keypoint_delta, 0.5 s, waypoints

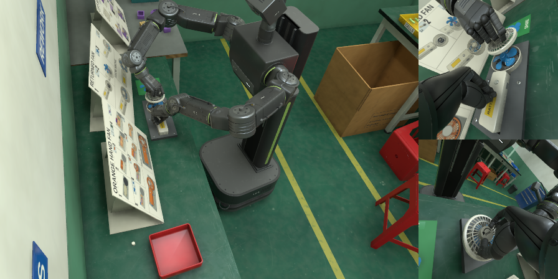R -148 1101 1136, 0 100 0, 91 0 -41, 15, tips 14 20 91, 14 57 92, 5 38 53, -9 36 47, -18 35 43. L -107 1124 1004, 0 100 0, 88 1 -47, 0, tips 11 -38 101, 19 -37 104, 3 -40 104, -10 -42 102, -24 -44 92. Base. Camera 1169, 7 77 63, 100 -9 0

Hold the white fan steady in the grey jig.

R459496627520500502484500500t500512495i502486494m500500500r500500500l501499501 L500503500501501499501501499t499502499i502496501m499497503r500499500l500500500 B500500500
